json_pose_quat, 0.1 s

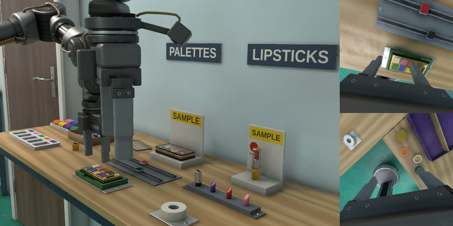R 480 -324 1083, 0 0 -100, 0 -100 0, 110. L 506 215 898, 1 0 -100, 43 -90 0, 76. Camera 409 -807 1207, 28 94 -19, 96 -29 0
{"right": {"position": [0.480, -0.324, 1.083], "rotation": [0.000, -1.000, 0.000, 0.000], "gripper": 0.110}, "left": {"position": [0.506, 0.215, 0.898], "rotation": [0.000, -0.975, -0.222, -0.004], "gripper": 0.076}}

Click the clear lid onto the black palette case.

{"right": {"position": [0.479, -0.324, 1.083], "rotation": [0.000, -1.000, 0.001, 0.000]}, "left": {"position": [0.526, 0.244, 0.914], "rotation": [0.001, -0.951, -0.311, -0.004]}}
